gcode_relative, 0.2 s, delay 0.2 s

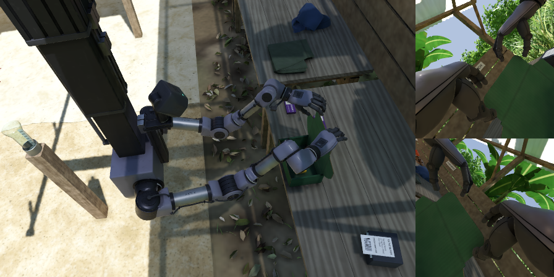R 813 -71 299, 65 23 -72, 53 55 65, 60, tips 15 10 124, 24 84 126, 5 84 125, -14 85 122, -36 84 109. L 799 95 298, 64 -23 -73, -54 55 -64, 60, tips 15 -9 124, 24 -84 125, 5 -84 125, -14 -85 121, -36 -84 110. Base. Camera 343 -723 1346, -3 59 -81, 99 -10 -11

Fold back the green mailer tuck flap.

T1 G91 G1 X0.0 Y0.0 Z0.0 A0.0 B0.0 C0.0 S59.6
T2 G91 G1 X0.0 Y0.0 Z0.0 A0.0 B0.0 C0.0 S59.7
